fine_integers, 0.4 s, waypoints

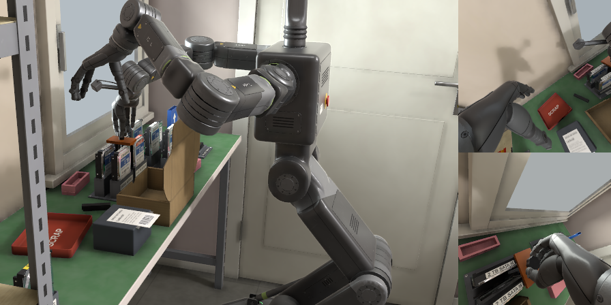R 518 70 945, 0 0 -100, 65 -76 0, 24, tips 17 30 123, 22 68 125, 4 69 125, -12 65 122, -28 67 109. L 398 381 1137, 0 0 -100, -100 -7 0, 96, tips 15 12 123, 21 -106 124, 4 -106 125, -13 -107 122, -28 -104 102. Base. Camera -246 1502 1452, 26 -91 -33, -96 -29 5
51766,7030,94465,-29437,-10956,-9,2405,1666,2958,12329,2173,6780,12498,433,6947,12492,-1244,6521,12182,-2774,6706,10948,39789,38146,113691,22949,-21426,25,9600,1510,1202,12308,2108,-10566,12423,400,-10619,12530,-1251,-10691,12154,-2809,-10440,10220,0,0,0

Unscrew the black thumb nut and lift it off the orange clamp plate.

51527,6771,94517,-22332,-22077,-14,253,2064,7369,9925,1946,3762,11397,450,5051,11890,-1244,6122,12182,-2774,6306,10948,39790,38102,113733,22948,-21423,20,9600,1510,1202,12308,2108,-10566,12423,400,-10619,12530,-1251,-10691,12154,-2809,-10440,10220,-2,-1,-5
